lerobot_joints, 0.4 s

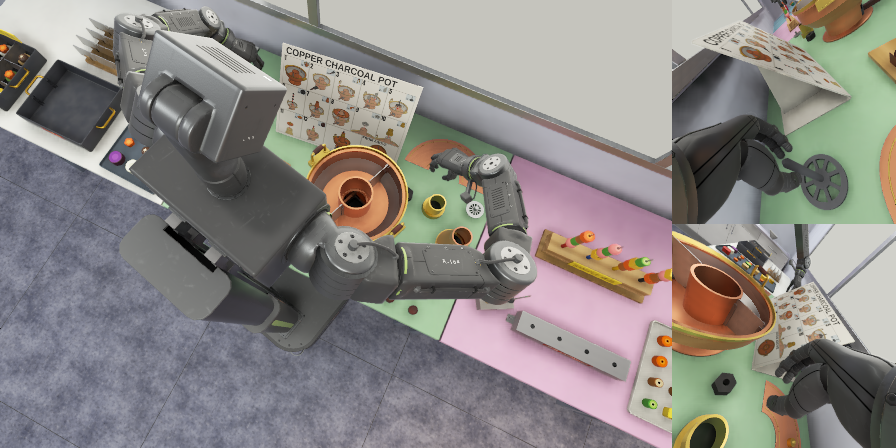R joints 64 53 -92 80 125 -48 -82, 498 -221 192, 1 9 -100, 11 99 9, 25, tips 13 21 105, 20 58 106, 5 58 105, -8 34 56, -18 33 50. L joints 45 64 -85 54 146 -47 -104, 443 466 108, 0 0 -100, -55 83 0, 27, tips 13 -20 105, 20 -59 105, 5 -59 105, -8 -34 56, -18 -33 51. Torso joints 903. Base. Camera -17 -271 1228, 20 17 -96, 63 -77 0
{"right_j1.pos": 63.8, "right_j2.pos": 53.4, "right_j3.pos": -92.2, "right_j4.pos": 80.1, "right_j5.pos": 124.9, "right_j6.pos": -47.5, "right_j7.pos": -81.6, "right_grip.pos": 31, "right_thumb_x.pos": 12.7, "right_thumb_y.pos": 20.6, "right_thumb_z.pos": 104.8, "right_index_x.pos": 20.1, "right_index_y.pos": 57.7, "right_index_z.pos": 105.8, "right_middle_x.pos": 5.0, "right_middle_y.pos": 57.8, "right_middle_z.pos": 105.3, "right_ring_x.pos": -8.3, "right_ring_y.pos": 33.7, "right_ring_z.pos": 55.7, "right_little_x.pos": -17.5, "right_little_y.pos": 32.8, "right_little_z.pos": 50.4, "left_j1.pos": 44.7, "left_j2.pos": 64.2, "left_j3.pos": -84.5, "left_j4.pos": 54.5, "left_j5.pos": 145.9, "left_j6.pos": -47.2, "left_j7.pos": -103.6, "left_grip.pos": 33, "left_thumb_x.pos": 12.9, "left_thumb_y.pos": -19.6, "left_thumb_z.pos": 104.8, "left_index_x.pos": 20.2, "left_index_y.pos": -59.0, "left_index_z.pos": 105.2, "left_middle_x.pos": 4.8, "left_middle_y.pos": -58.8, "left_middle_z.pos": 105.0, "left_ring_x.pos": -8.5, "left_ring_y.pos": -33.6, "left_ring_z.pos": 55.7, "left_little_x.pos": -18.2, "left_little_y.pos": -32.6, "left_little_z.pos": 50.5, "t1.pos": 902.9, "forward.pos": 0.0, "left.pos": 0.0, "turn_left.pos": 0.0}

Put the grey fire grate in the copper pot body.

{"right_j1.pos": 63.8, "right_j2.pos": 53.4, "right_j3.pos": -92.2, "right_j4.pos": 80.1, "right_j5.pos": 124.9, "right_j6.pos": -47.5, "right_j7.pos": -81.6, "right_grip.pos": 31, "right_thumb_x.pos": 12.6, "right_thumb_y.pos": 20.7, "right_thumb_z.pos": 104.8, "right_index_x.pos": 20.1, "right_index_y.pos": 58.2, "right_index_z.pos": 106.0, "right_middle_x.pos": 5.0, "right_middle_y.pos": 58.0, "right_middle_z.pos": 105.4, "right_ring_x.pos": -8.3, "right_ring_y.pos": 34.0, "right_ring_z.pos": 55.0, "right_little_x.pos": -17.3, "right_little_y.pos": 32.8, "right_little_z.pos": 50.5, "left_j1.pos": 44.1, "left_j2.pos": 63.8, "left_j3.pos": -84.2, "left_j4.pos": 54.0, "left_j5.pos": 146.0, "left_j6.pos": -47.0, "left_j7.pos": -104.0, "left_grip.pos": 28, "left_thumb_x.pos": 12.9, "left_thumb_y.pos": -23.6, "left_thumb_z.pos": 104.8, "left_index_x.pos": 20.2, "left_index_y.pos": -56.0, "left_index_z.pos": 105.2, "left_middle_x.pos": 4.8, "left_middle_y.pos": -56.8, "left_middle_z.pos": 105.0, "left_ring_x.pos": -8.5, "left_ring_y.pos": -33.7, "left_ring_z.pos": 55.7, "left_little_x.pos": -18.0, "left_little_y.pos": -32.5, "left_little_z.pos": 50.5, "t1.pos": 902.9, "forward.pos": 0.2, "left.pos": 0.0, "turn_left.pos": 0.0}
